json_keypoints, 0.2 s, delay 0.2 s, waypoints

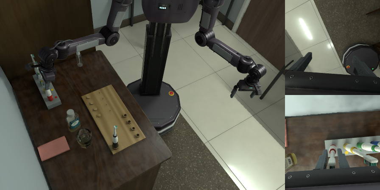R 359 -646 161, 13 -24 -96, -87 -49 0, 25. L 375 457 106, 0 0 -100, 0 -100 0, 110. Base. Camera 1217 -239 1256, -59 8 -80, 4 100 7
{"right": {"points": [343.3, -616.8, 276.8, 378.6, -634.4, 161.2, 338.9, -656.6, 161.4]}, "left": {"points": [375.6, 456.7, 226.1, 375.4, 391.7, 106.1, 375.4, 521.7, 106.2]}, "base": [0.0, 0.0, 0.000]}

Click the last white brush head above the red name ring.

{"right": {"points": [344.2, -619.1, 279.2, 380.3, -636.2, 163.7, 340.9, -659.0, 163.8]}, "left": {"points": [375.5, 457.0, 226.1, 375.4, 392.0, 106.2, 375.4, 522.0, 106.1]}}
